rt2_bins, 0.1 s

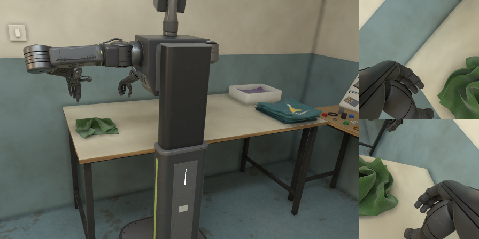R 408 98 184, 5 0 -100, 78 62 4, 36, tips 12 15 104, 18 63 105, 3 63 105, -10 64 102, -23 65 92. L 405 348 182, 5 0 -100, -98 20 -5, 35, tips 12 -16 104, 18 -63 105, 3 -63 105, -10 -64 102, -23 -66 92. Base. Camera -1143 553 658, 83 -43 -36, -44 -90 6

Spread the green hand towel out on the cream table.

0 128 128 128 128 128 128 142 128 128 128 128 128 128 128 128 128 128 128 128 128 128 128 128 128 128 128 128 128 143 128 128 128 128 128 128 128 128 128 128 128 128 128 128 128 128 133 128
